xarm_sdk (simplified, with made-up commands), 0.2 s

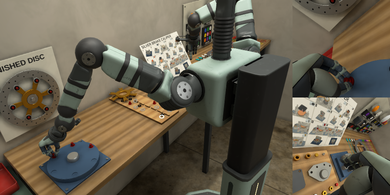R 454 -300 1069, 0 0 -100, 62 -79 0, 81, tips 13 -10 103, 18 89 104, 3 90 105, -11 90 102. L 408 585 897, 3 5 -100, -76 -65 -5, 6, tips 12 -29 104, 20 -47 105, 5 -47 105, -8 -35 51. Base. Camera -392 672 1511, 71 -51 -49, -62 -78 -8
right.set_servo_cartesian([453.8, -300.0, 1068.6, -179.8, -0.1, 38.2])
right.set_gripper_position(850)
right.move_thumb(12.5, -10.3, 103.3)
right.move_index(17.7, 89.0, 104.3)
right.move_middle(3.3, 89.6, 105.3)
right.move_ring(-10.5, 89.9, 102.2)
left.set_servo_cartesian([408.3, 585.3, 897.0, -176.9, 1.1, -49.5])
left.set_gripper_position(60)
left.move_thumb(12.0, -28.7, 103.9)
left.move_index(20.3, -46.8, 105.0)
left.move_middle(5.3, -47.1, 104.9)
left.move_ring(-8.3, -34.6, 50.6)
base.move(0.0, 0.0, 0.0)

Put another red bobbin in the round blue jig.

right.set_servo_cartesian([453.6, -299.9, 1068.7, -179.8, -0.1, 38.2])
left.set_servo_cartesian([408.1, 585.2, 894.6, -176.9, 1.2, -49.5])
left.set_gripper_position(0)
left.move_thumb(12.9, -31.8, 103.8)
left.move_index(19.7, -45.8, 104.9)
left.move_middle(5.2, -45.7, 104.2)
left.move_ring(-8.4, -34.7, 50.5)
base.move(-0.1, -0.2, 0.0)
